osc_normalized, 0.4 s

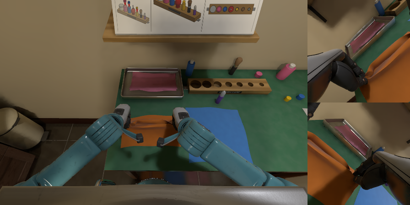R 368 -89 828, 6 0 -100, 100 -2 6, 0, tips 15 47 122, 22 54 126, 4 55 122. L 382 107 828, 6 0 -100, -100 1 -6, 0, tips 18 -33 124, 21 -47 124, 4 -45 125. Base. Head 0 57. Camera 134 0 1361, 54 0 -84, 0 -100 0

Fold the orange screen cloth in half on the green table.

[0.074, 0.001, 0.187, 0.002, -0.111, 0.002, 1.00, 0.000, 0.007, -0.003, 0.000, 0.000, 0.000, 0.000, 0.000, 0.000, 0.078, -0.004, 0.187, -0.001, -0.111, -0.002, 1.00, 0.000, 0.000, 0.000, 0.000, 0.000, 0.000, 0.000, 0.000, 0.000, 0.000, 0.000, 0.000, 0.000, 0.000]
